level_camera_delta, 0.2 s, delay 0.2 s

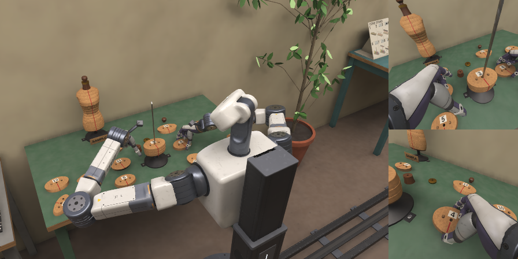R -51 1092 1373, -37 91 -21, -57 -4 82, 51, tips 15 1 125, 15 91 126, 6 43 74, -10 40 66, -22 39 59. L -264 961 1175, 36 90 23, 49 3 -87, 64, tips 15 7 125, 15 -100 125, 6 -43 74, -10 -41 66, -21 -39 59. Base. Camera 1889, 1 59 81, 100 -1 0

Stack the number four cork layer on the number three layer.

R500496500500500500484t500513501i501487501m500500496r500500497l501501497 L500500500500500500501i500500500m500499499r500500499l500500500 B500500500
